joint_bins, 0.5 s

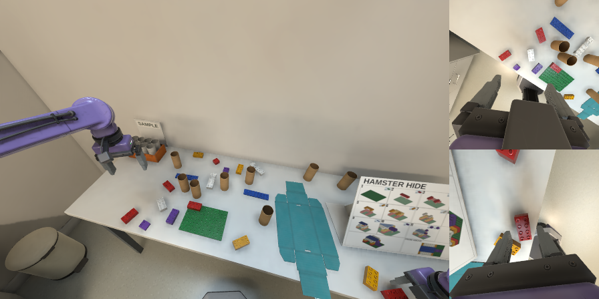R joints 97 139 62 120 -82 -86 -85, 168 -568 56, 0 -1 -100, -100 -8 0, 51. L joints 143 53 38 100 -32 -98 70, 500 320 305, 0 0 -100, 17 -99 0, 94. Torso joints 797. Base. Camera 133 -2 719, 74 -2 -68, -3 -100 0

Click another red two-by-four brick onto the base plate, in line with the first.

123 115 111 117 115 157 123 140 128 128 128 128 128 128 128 255 128 128 128 128
